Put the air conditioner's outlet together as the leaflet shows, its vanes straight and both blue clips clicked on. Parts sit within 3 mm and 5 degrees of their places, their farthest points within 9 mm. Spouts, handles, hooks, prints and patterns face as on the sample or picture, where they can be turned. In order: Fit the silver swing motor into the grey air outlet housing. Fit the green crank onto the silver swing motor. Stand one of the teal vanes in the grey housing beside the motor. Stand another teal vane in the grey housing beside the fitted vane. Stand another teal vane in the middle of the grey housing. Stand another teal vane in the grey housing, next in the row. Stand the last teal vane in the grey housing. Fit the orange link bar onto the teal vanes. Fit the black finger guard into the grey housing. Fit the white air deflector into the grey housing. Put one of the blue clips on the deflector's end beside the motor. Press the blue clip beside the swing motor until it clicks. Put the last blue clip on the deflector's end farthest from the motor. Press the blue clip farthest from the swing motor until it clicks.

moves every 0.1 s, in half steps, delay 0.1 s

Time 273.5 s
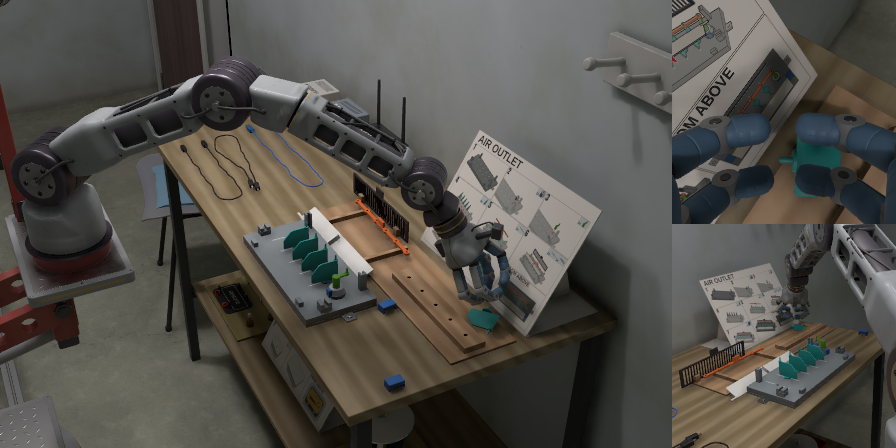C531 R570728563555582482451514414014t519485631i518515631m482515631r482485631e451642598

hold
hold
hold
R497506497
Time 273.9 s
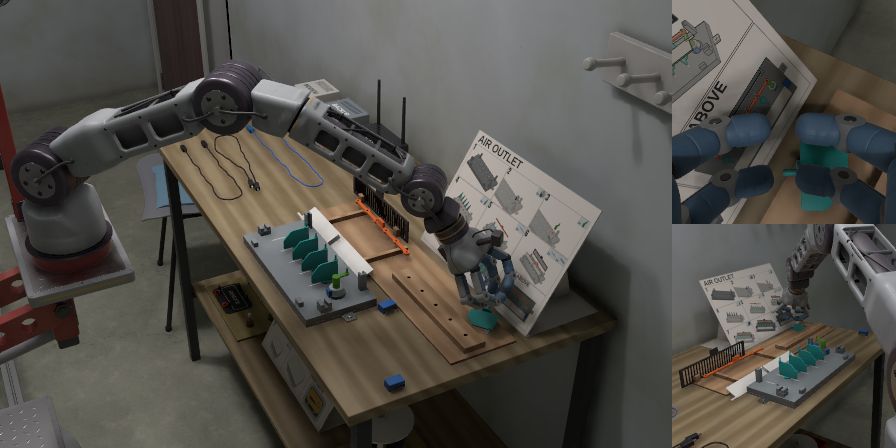C531 R572729563557580482448519417014t519485631i518515631m482515631r482485631e451643598

R493514495
R492526492
R493532495500502500500
R497528497
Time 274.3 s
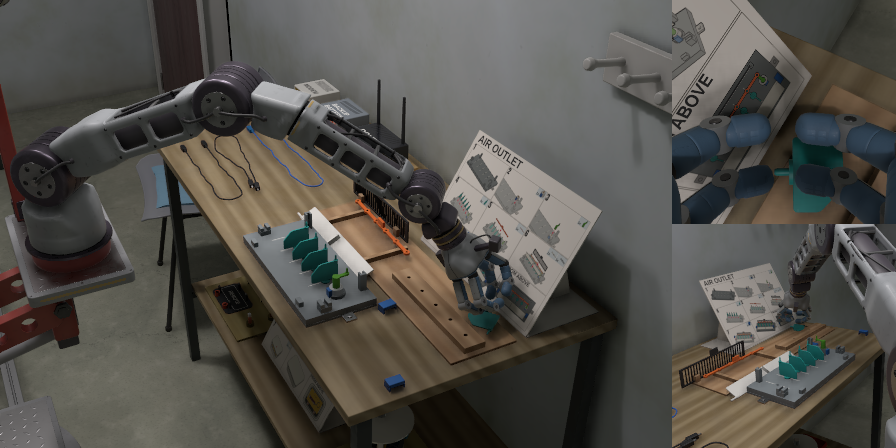C531 R571732562557580482448518417014t519485631i518515631m482515631r482485631e452644597

R500516500
R500508500
hold
hold
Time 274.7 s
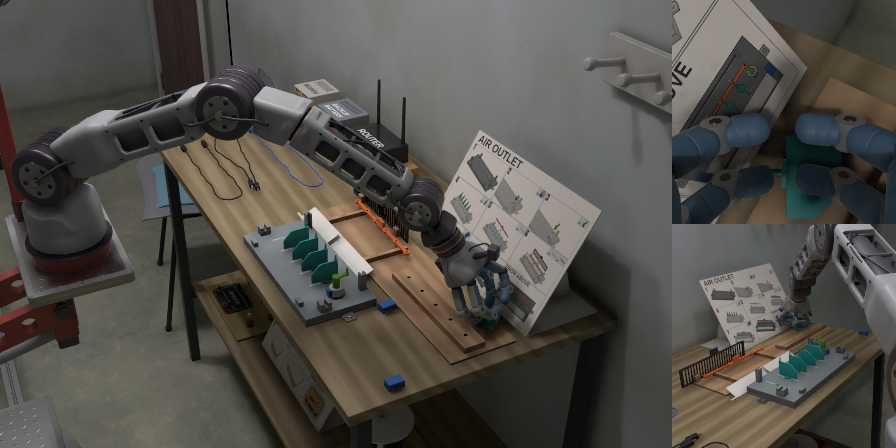C531 R570735561557580482447518417014t519485631i518515631m482514631r482485631e452645597

Rt500502500i500498500m500498500r500502500
Rt500505500i500495500m500495500r500505500
Rr500505500
Rt500504500i500495500m500495500r500505500
Rt500504500i500495500m500495500r500505500
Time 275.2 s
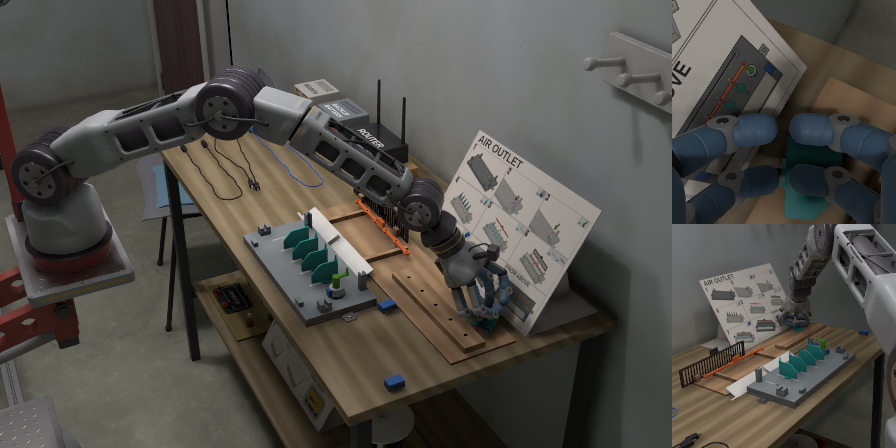C531 R570735561557580482447518417005t519489631i518511631m482510631r482489631e452645597

Rt500504500i500495500m500495500r500505500
Rt500504500i500495500m500495500r500500499
Rt500500499i500499499m500499499r500501499
Rt500503496i500494495m500493495r500508495
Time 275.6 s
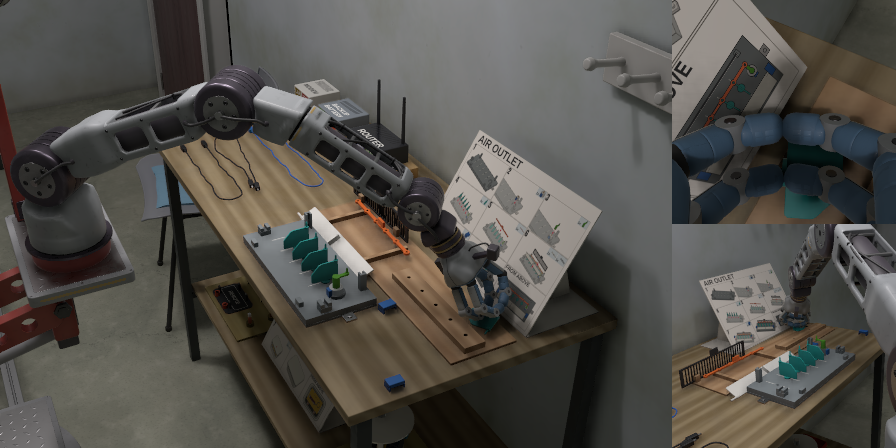C531 R570735561557580482447518417000t519493631i518507631m482507631r482491631e452645597

Rt500500498i500498498m500498498r500505498
hold
R500496500
R500492500
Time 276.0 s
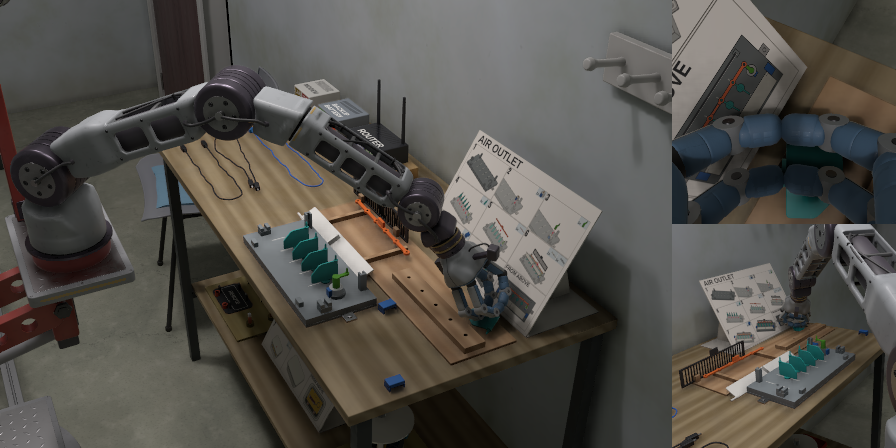C531 R570735561557580482447518417000t519492630i518506630m482507630r482492631e452645597

R500486500
R500484500
R500486500
hold
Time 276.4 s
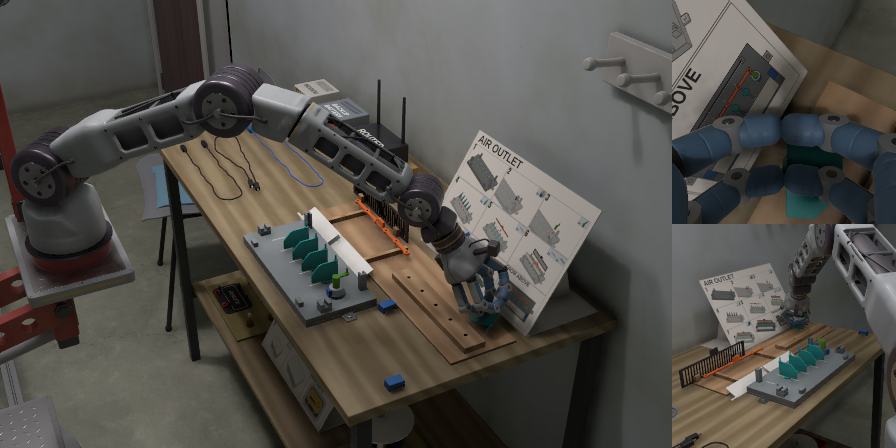C531 R570733561557580482447518417000t519492630i518506630m482507631r482492631e452644597

hold
hold
R491490496
R475480487500498500500
R444472469
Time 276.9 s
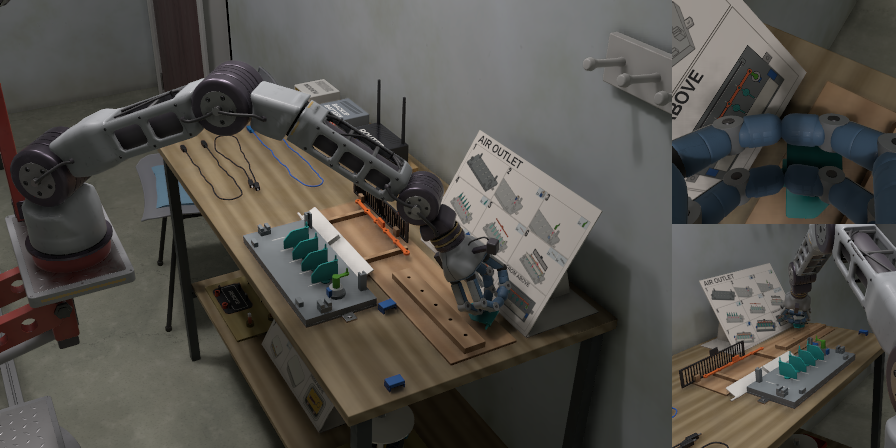C531 R569731561557580482447518417000t519492630i518506630m482507631r482492631e451643597

R415478455499496502500
R390488442497494501500
R385504439
R393520445500496500500
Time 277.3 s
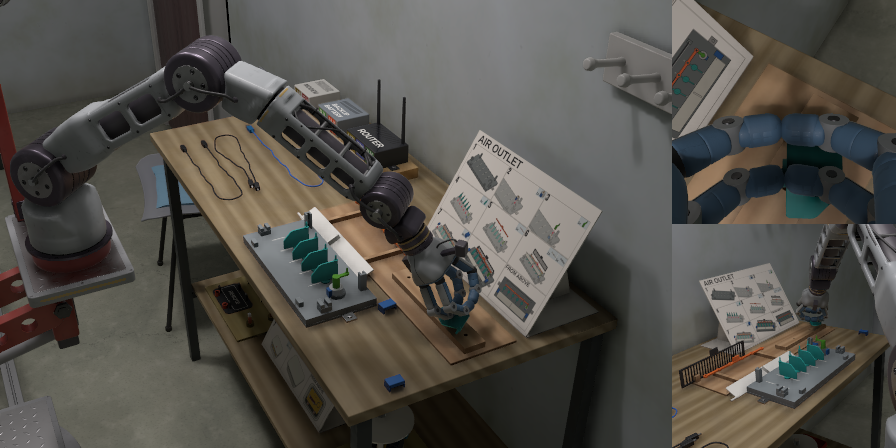C531 R552728551557580482450517415000t519492630i518506630m482507631r482492631e442630593

R416528457
R447530472
R471522485499498502500
R490514493
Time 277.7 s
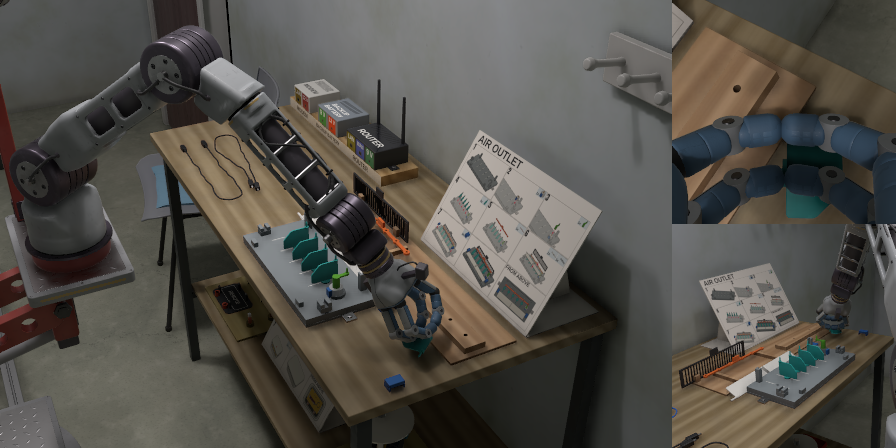C531 R537732543558580483451517415000t519492630i518506630m482507631r482492631e434624587

hold
R500502500
hold
hold
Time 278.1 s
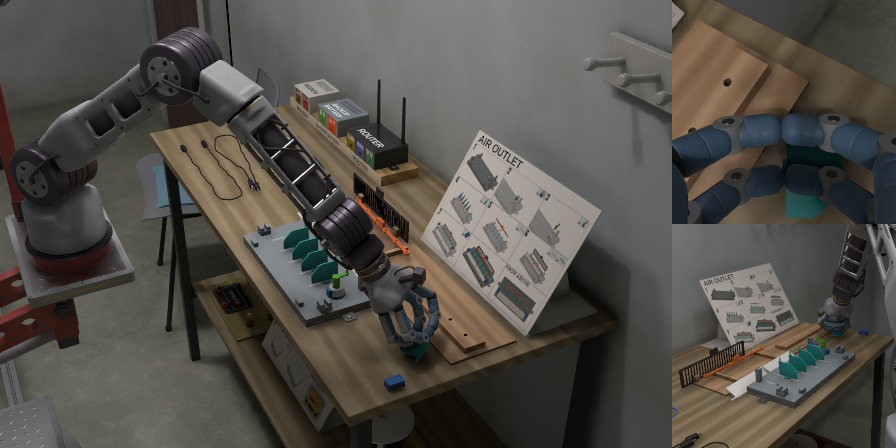C531 R536734542557580483451517414000t519492630i518506630m482507631r482492631e434624586

R502502501
R502506501
R500510500
R500514500
R500512500
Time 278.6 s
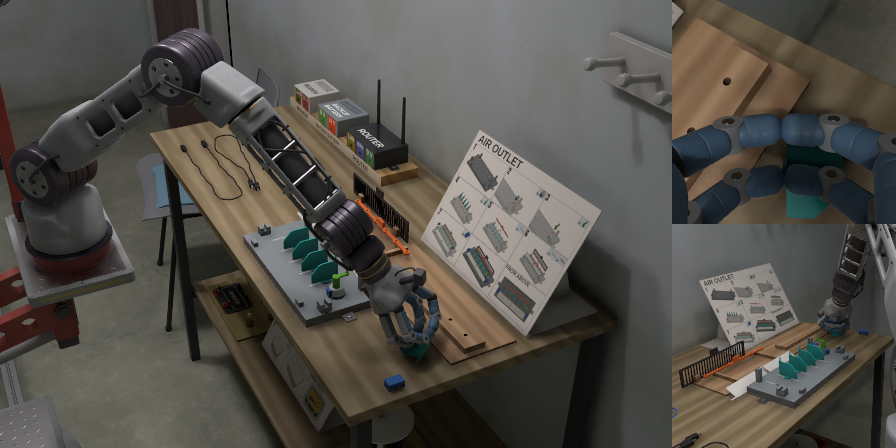C531 R536735542557580483451517414000t519492630i518506630m482507631r482492631e435625586

R500510500
hold
hold
hold
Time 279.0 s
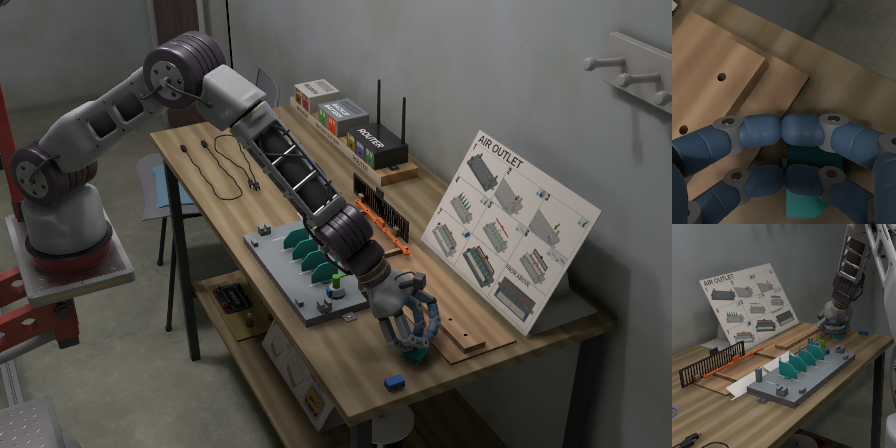C531 R536737542557580483451517414000t519492630i518506630m482507631r482492631e435626585

hold
Rt500499500i500502500m500500499r500500499
Rt500495501i500506501m500505500r500496500
Rt500493501i500509501m500508500r500493500
Rm500508500r500493500
Ri500505500m500505500
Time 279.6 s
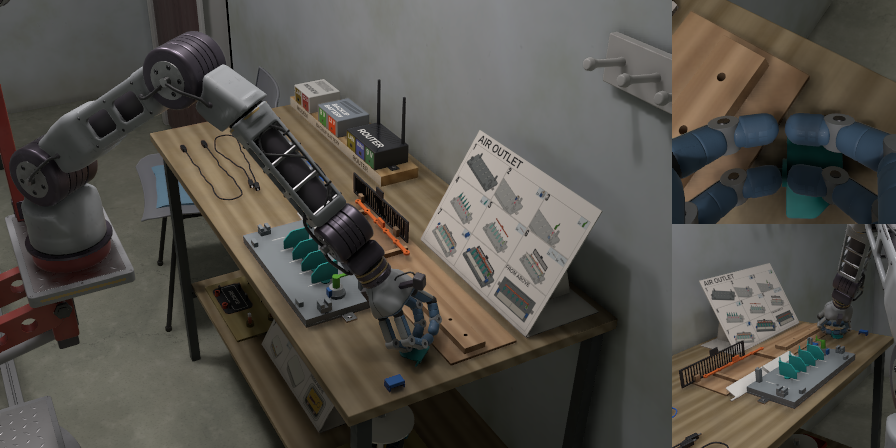C531 R536737542557580483451517414006t519488630i518510631m482511630r482489630e435626585

Rm500502500
hold
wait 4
R500494500
R500488500m500499500r500501500
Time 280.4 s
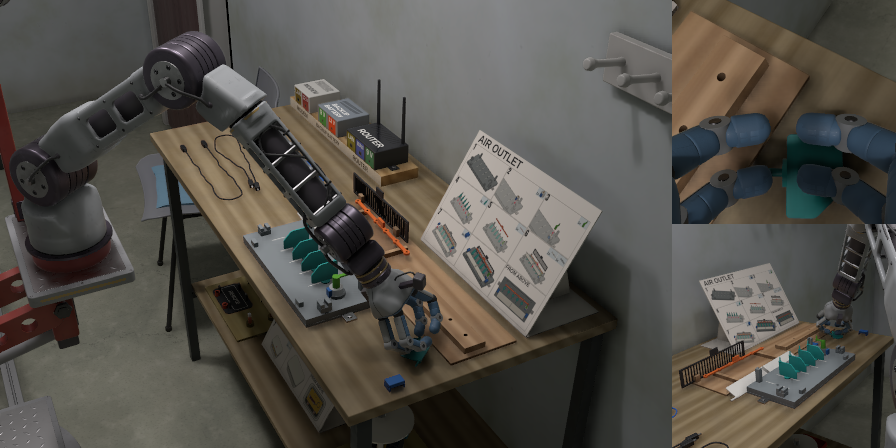C531 R536737542557580483451517414014t519485631i518515631m482516630r482484630e435626585

R500482500501496498500
R498482499499490497500
R497484497499484497500
R497490497498476495500
